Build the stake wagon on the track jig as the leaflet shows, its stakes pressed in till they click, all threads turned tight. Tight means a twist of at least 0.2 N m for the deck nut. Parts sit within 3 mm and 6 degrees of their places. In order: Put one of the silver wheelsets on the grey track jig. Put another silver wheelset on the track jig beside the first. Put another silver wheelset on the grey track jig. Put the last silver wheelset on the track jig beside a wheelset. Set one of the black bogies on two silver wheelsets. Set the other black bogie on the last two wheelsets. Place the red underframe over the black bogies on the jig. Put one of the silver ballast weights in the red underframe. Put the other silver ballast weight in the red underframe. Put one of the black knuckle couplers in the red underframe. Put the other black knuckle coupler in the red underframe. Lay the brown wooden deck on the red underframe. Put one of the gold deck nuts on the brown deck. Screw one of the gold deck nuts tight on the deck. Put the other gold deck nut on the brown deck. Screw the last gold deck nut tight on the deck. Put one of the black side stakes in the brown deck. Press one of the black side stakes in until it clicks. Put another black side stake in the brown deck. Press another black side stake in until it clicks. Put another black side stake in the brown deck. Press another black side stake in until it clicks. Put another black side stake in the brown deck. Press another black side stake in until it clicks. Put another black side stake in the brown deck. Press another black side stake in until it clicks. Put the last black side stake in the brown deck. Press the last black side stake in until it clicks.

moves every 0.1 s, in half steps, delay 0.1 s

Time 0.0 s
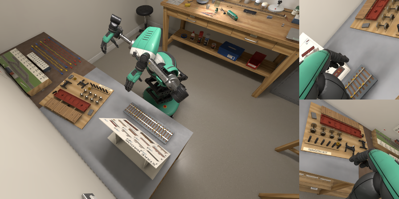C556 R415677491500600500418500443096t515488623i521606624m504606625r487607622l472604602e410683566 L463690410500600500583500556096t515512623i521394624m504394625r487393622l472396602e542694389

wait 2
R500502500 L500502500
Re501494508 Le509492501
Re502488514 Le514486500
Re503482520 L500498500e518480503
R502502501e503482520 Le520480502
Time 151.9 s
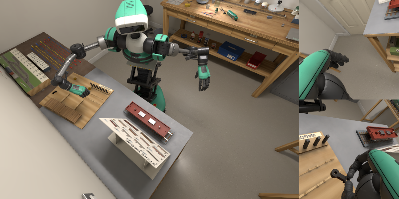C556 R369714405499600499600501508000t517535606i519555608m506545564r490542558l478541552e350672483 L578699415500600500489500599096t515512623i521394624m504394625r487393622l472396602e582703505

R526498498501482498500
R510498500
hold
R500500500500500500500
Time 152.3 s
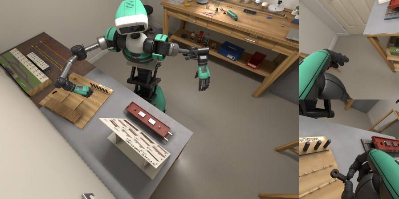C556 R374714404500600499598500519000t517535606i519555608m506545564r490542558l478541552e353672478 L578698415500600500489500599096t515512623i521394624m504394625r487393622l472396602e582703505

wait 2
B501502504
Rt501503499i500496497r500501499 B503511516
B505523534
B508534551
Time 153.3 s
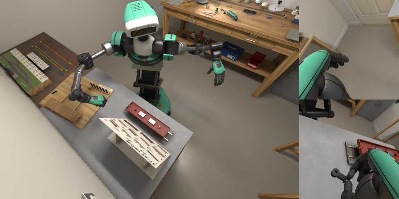C556 R410714380500600499593500536000t518535606i519555607m506545564r490542557l478541552e376672450 L609699426500600500471500596096t515512623i521394624m504394625r487393622l472396602e598703516

B508537556
B506527541
B504514522
B504507513
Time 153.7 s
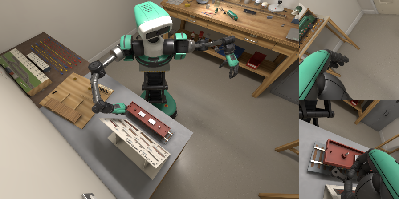C556 R446714365500600500586500551000t518535606i519555607m506545564r490542557l478541552e401672428 L636699442500600500457500590096t515512623i521394624m504394625r487393622l472396602e609703529

B511509520
B519516537
B527523553
B532529565
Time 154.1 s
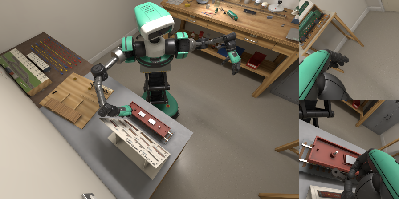C556 R456714359501600499583500556000t518535606i519555607m506545564r490542557l478541552e410672418 L641697448501600499451501587096t515512623i521394624m504394625r487393622l472396602e611703532

B536532570
B535531570
B532527564
B526522553
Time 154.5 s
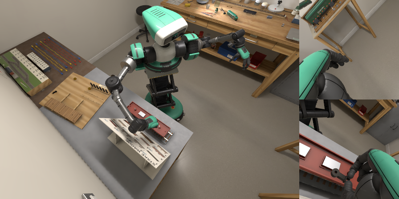C556 R493714342500600500573500569000t518535606i519555607m506545564r490542557l478541552e440672390 L661699459500600500438500578096t515512623i521394624m504394625r487393622l472396602e617703539

B519515537
B509508519
hold
hold
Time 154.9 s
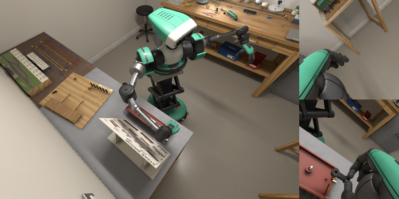C556 R524714333500600500563500578000t518535606i519555607m506545564r490542557l478541552e459672376 L674699472500600500428500569096t515512623i521394624m504394625r487393622l472396602e619703544

hold
hold
hold
hold
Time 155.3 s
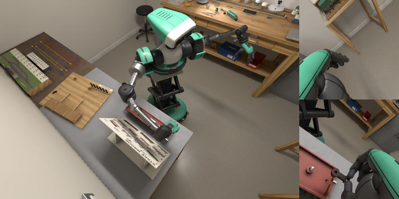C556 R523714333501600499563500578000t518535606i519555607m506545564r490542557l478541552e459672376 L673698472501600500428501569096t515512623i521394624m504394625r487393622l472396602e619703544

hold
hold
hold
R500500500
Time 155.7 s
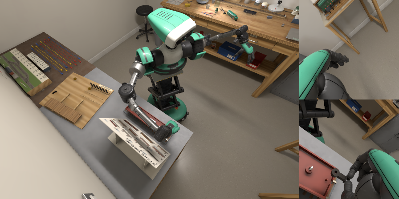C556 R523714333501600499563500578000t518535606i519555607m506545564r490542557l478541552e459672376 L673698472500600500428500569096t515512623i521394624m504394625r487393622l472396602e619703544

R502504501502500501500
R503512500503498502500
R504528501507494505500
R508544499511492508500
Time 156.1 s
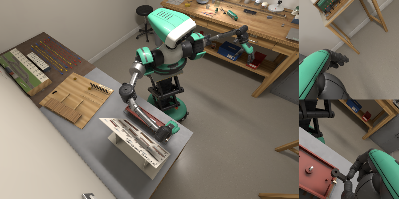C556 R523714333500600500563500578000t518535606i519555607m506545564r490542557l478541552e460673376 L673699472500600500428500569096t515512623i521394624m504394625r487393622l472396602e619703544

R512554501515490510500
R512554501513490509500
R509544501510492507500
R503526500
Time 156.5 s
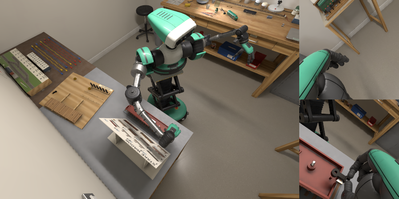C556 R525725333494599509558496582000t518535606i519555607m506545564r490542557l478541552e469677374 L673699472500600500428500569096t515512623i521394624m504394625r487393622l472396602e619703544

R500512500502500501500
hold
hold
R500500500
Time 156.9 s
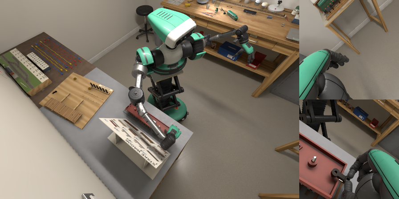C556 R525728334492599511557495582000t518535606i519555607m506545564r490542557l478541552e473679374 L673698472500600500428500569096t515512623i521394624m504394625r487393622l472396602e619703544

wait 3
R500500500
R501504498502498501500
R501510498
R500514500
R499514502
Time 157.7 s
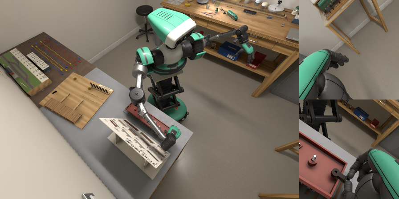C556 R525729333492599512556495583000t518535606i519555607m506545564r490542557l478541552e474679374 L673698472500600500428500569096t515512623i521394624m504394625r487393622l472396602e619703544

R499510502
R500506500
hold
hold
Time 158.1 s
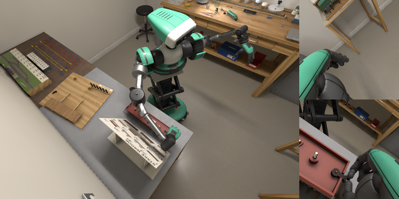C556 R525732333492599512556495583000t518535606i519555607m506545564r490542557l478541552e474680374 L673698472500600500428500569096t515512623i521394624m504394625r487393622l472396602e619703544

hold
Rt500502499i501497498
Rt500501500i500499499
Rt500499500i500501500
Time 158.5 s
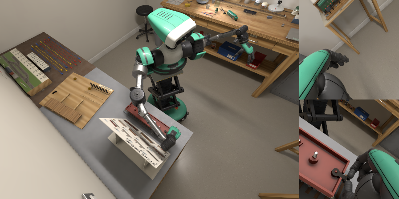C556 R525732333492599512556495583000t518535606i519555607m506545564r490542557l478541552e474680374 L673699472500600500428500569096t515512623i521394624m504394625r487393622l472396602e619703544

hold
Rt500498500i500502500
Rt500497500i500502500
Rt500495501i499505500
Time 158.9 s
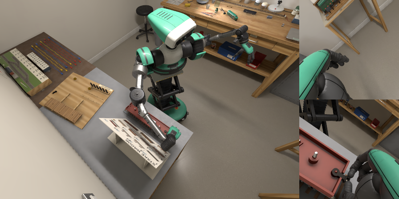C556 R525732333492599512556495583002t518534606i519556608m506545564r490542557l478541552e474680374 L673699472500600500428500569096t515512623i521394624m504394625r487393622l472396602e619703544

Rt500495501i499508500m500499505r500500502l500499502
Rt500498500m500499507r501497504l501497503
Rm500499507r500498506l501499505
Rm500500505r500500504l500500504
